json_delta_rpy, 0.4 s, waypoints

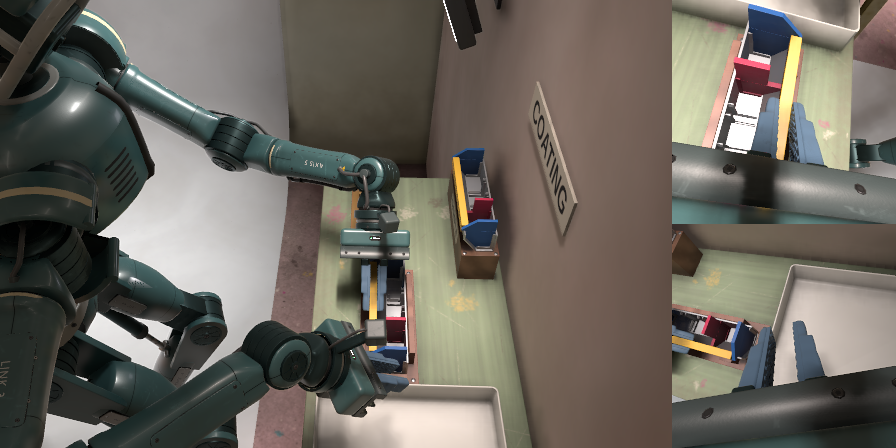R 451 -384 155, 71 12 -69, 17 -99 0, 19. L 475 -200 65, -19 -70 -69, -97 26 0, 11. Base. Camera 295 -783 891, 14 68 -72, 98 -22 -1

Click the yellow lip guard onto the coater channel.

{"right": {"position": {"x": -0.1, "y": 0.2, "z": -0.1}}, "left": {"position": {"x": 0.0, "y": 0.7, "z": -1.6}, "rotation": {"roll": 0.1, "pitch": 0.0, "yaw": 0.0}, "grip": 0.24}}
